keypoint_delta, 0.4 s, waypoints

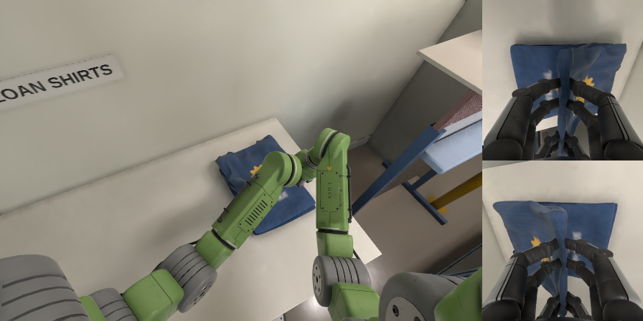R 186 707 422, -17 96 24, 43 29 -85, 1, tips 18 -10 145, 18 8 144, -18 9 144, -18 -8 144. L 71 707 364, -9 95 29, -42 -30 86, 2, tips 19 10 145, 18 -8 144, -18 -9 144, -18 7 144. Base. Head 0 56. Camera 876, 0 83 56, 100 0 0

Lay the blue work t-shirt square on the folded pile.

R527570450498501498494499506t501521489i500471483m500471482r500529482 L523570449505501499501498506t499478488i500529483m500529482r500471482 B500500500 E499500
